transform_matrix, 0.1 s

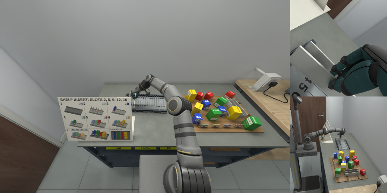R 587 241 83, 1 9 -100, 6 99 9, 0, tips 11 33 104, 20 44 105, 4 44 105. Base. Head 0 46. Camera 21 159 682, 70 0 -72, 0 -100 0
matrix: -0.998 0.057 0.007 0.587 0.058 0.994 0.090 0.241 -0.001 0.090 -0.996 0.083; gripper: 0.000; thumb: 0.011 0.033 0.104; index: 0.020 0.044 0.105; middle: 0.004 0.044 0.105
base: 0.000 0.000 0.000
head: 0.000 0.801

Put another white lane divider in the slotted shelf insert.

matrix: -0.998 0.065 0.016 0.586 0.067 0.988 0.141 0.239 -0.007 0.142 -0.990 0.077; thumb: 0.012 0.049 0.097; index: 0.019 0.037 0.102; middle: 0.004 0.036 0.101
